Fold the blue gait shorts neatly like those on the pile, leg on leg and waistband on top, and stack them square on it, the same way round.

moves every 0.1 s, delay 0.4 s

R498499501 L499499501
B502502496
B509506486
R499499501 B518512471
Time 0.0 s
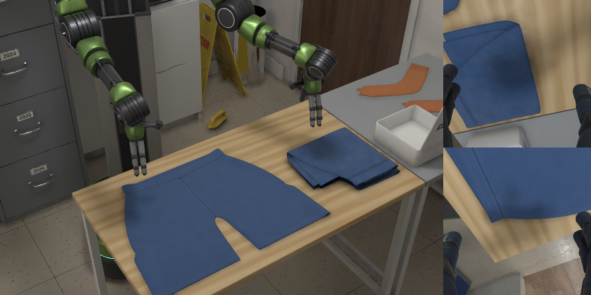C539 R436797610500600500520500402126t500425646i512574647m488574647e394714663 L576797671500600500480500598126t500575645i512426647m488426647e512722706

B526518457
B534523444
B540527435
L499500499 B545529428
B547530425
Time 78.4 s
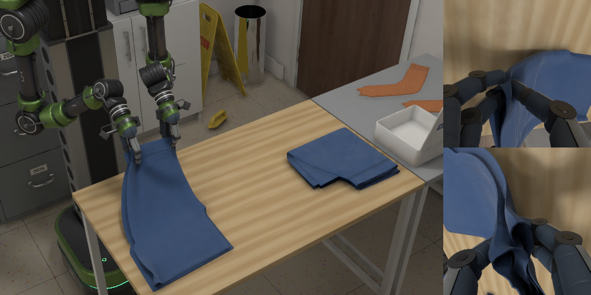C539 R433805618522594475452533581000t500491646i512507648m488506648e342802671 L461805636508597478556477420000t500496642i512479644m488491649e443802735

R508486488502500501500 L508487488
R508487487502501501500 L508488487
R509489486502501501500 L509490486
R508491486 L509491486
R508492487 L509492487
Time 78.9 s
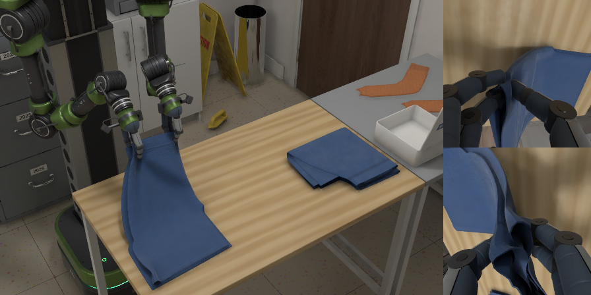C539 R436797614519596479452528583000t500491646i512507648m488506648e354802667 L464797632509597477556476421000t500496642i512479644m488491649e444802725

R507494488501500500500 L508494488
R507495489 L507495489
R505496491501501500500 L506496491
R504497494
L501498498
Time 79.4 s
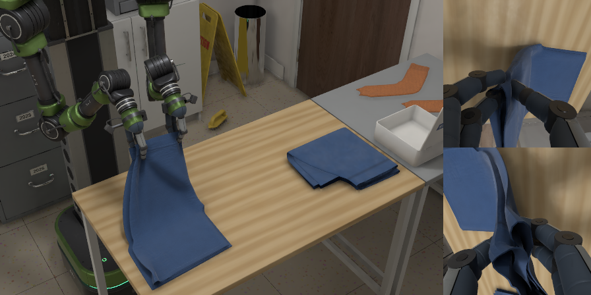C539 R439793608517597481452525584000t500491646i512507648m488506648e363801662 L468793626508597477556476421000t500496642i512479644m488491649e445801716

R500498500500500500500 L500499500
hold
hold
R499499501
hold
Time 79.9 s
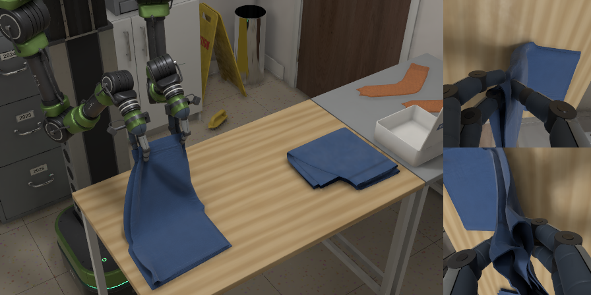C539 R442792604517597482452524585000t500491646i512507648m488506648e368800659 L470792623508597477556476421000t500496642i512479644m488491649e446801712

Re503503498 Le501503496
L499499501
R499498501e508507496 Le501507491
Re510510495 L499498501e502510488
Re514513493 Le503514484
Re516515491 Le503516481
Re519517490 Le503517479
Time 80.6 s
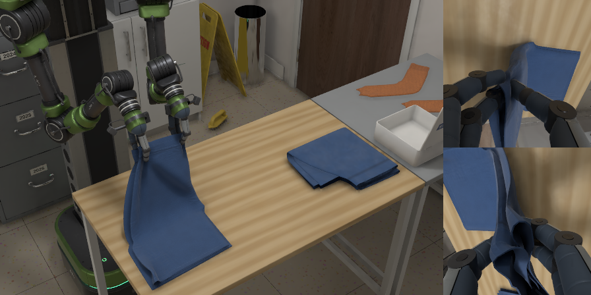C539 R442792604517597482452524585000t500491646i512507648m488506648e368801659 L470792623509597477556476421000t500496642i512479644m488491649e446801711

Re521518489 Le504518476
Re522518488 Le504519474
Re523518488 Le504518473
Re523517488 Le504517473
Re522516488 Le504516474
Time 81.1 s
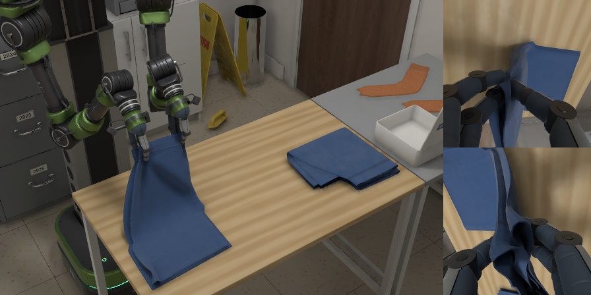C539 R442792604517597482452524585000t500491646i512507648m488506648e373806656 L470792623509597477556476421000t500496642i512479644m488491649e447807706

Re520514489 Le504514477
R499499501e518511490 Le503512480
Re515509492 L499500501e503509483
R499500501 Le502507487
hold
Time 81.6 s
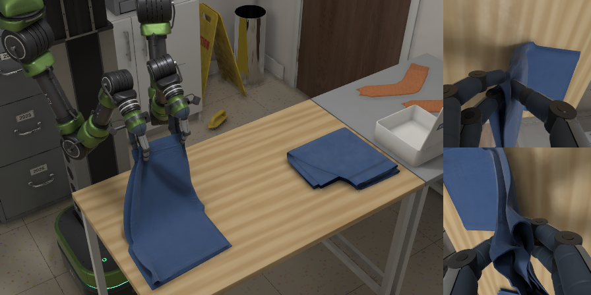C539 R442792604517597482452524584000t500491646i512507648m488506648e382814652 L470792623509597477556476421000t500496642i512479644m488491649e448814695

hold
hold
L500500501
hold
hold
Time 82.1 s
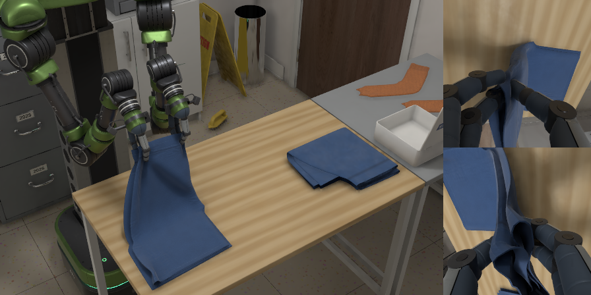C539 R442792604517597482452524585000t500491646i512507648m488506648e388818648 L470792623509597477556476421000t500496642i512479644m488491649e449818689

R502499497 L502499497
R504498493 L504498493
R507497489 L506497489
R508497487500499500500 L508497488
R509498486 L509497486501500500500
R509498485 L509497486
R510498484 L510498485
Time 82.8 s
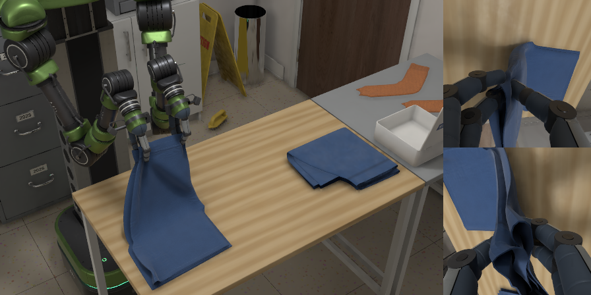C539 R442792603517597482452524585000t500491646i512507648m488506648e388817648 L471792622509597477556476421000t500496642i512479644m488491649e450818688

R510498483500499500500 L510498484
R511499483 L511498483500499501500
R511499482501499501500 L511499482
R512499482 L512499481
R512499481 L513500480
